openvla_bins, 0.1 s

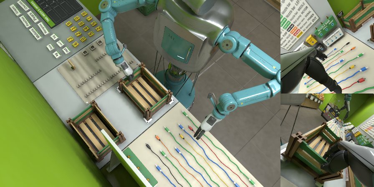R -74 -105 1517, 1 42 91, 63 70 -33, 14, tips 15 32 125, 24 61 126, 6 62 125. L 329 182 1286, 0 38 92, 63 -71 30, 96, tips 15 12 123, 21 -106 124, 4 -106 125. Base. Camera 1476, 0 -38 -92

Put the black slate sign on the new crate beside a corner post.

128 127 125 128 128 128 38 128 128 128 128 128 128 128 128 128 128 128 128 128 128 128 255 128 128 128 128 128 128 128 128 128 128 128 128
